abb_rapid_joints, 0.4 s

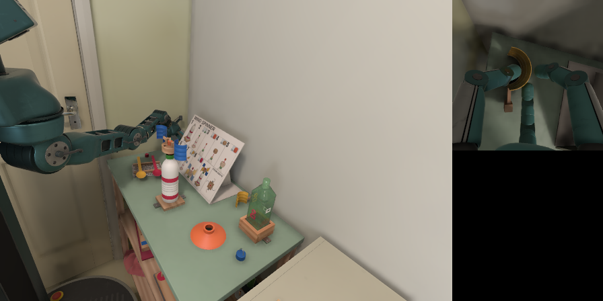R joints -56 69 32 0 -49 131, 548 565 45, 59 1 -81, 2 -100 0, 22, tips 0 -20 152, 17 10 152, -17 10 152. Torso joints 437. Base. Camera 306 -601 587, 37 82 -43, 93 -36 11
MoveAbsJ [-55.9,68.6,31.8,-0.1,-48.8,131.5], vmax, fine, tool0;
g_MoveTo 22.4;
Set_thumb [0.0,-19.6,152.3];
Set_index [16.7,9.7,152.3];
Set_middle [-16.9,9.8,152.3];
Set_torso [437.0];
Set_base [0.0,0.0,0.0];

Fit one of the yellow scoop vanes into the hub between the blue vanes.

MoveAbsJ [-55.9,68.6,31.6,0.1,-48.5,131.4], vmax, fine, tool0;
g_MoveTo 13.8;
Set_thumb [0.0,-14.6,152.3];
Set_index [12.7,7.7,152.3];
Set_middle [-12.9,7.8,152.3];
